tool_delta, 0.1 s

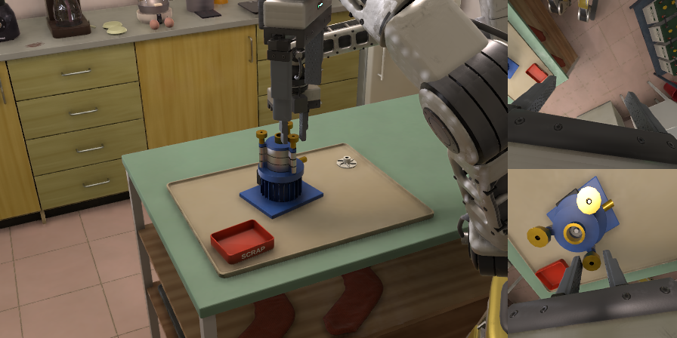R 74 612 1251, 0 100 0, 95 0 30, 34. L 47 274 686, 0 100 0, -37 0 -93, 110. Base. Camera 804, -1 49 87, 100 3 0

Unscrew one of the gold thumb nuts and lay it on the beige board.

R500500500500500557500 L500500500 B500500500
